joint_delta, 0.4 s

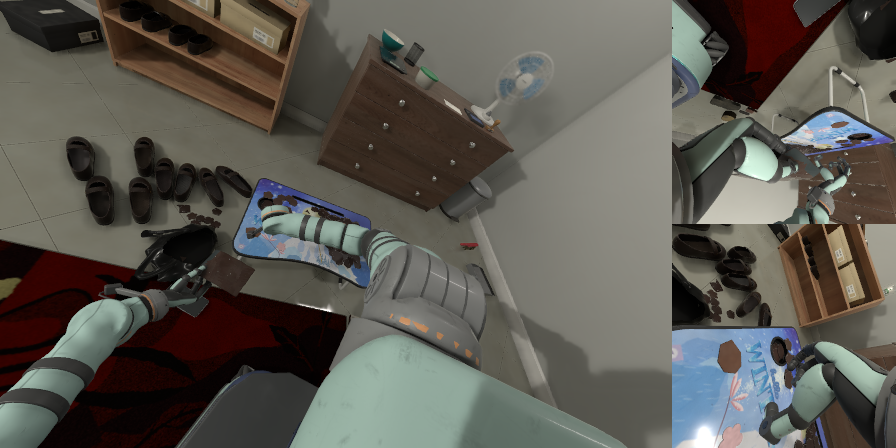R joints 19 53 -15 88 25 -74 88, 469 -516 374, -21 -22 -95, 78 -63 -3, 32, tips 13 8 92, 13 70 92, 5 36 63. L joints 71 0 -69 41 140 -43 128, 471 -243 435, 19 -98 9, 60 19 78, 0, tips 14 -33 104, 19 -41 105, 4 -44 105. Torso joints 15. Camera 285 -77 1067, 1 -68 -73, -76 -48 44

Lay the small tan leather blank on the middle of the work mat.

R519443543462495491613499t500500500m500500500 L501503498507498504503500t504484493i498512494m500504498
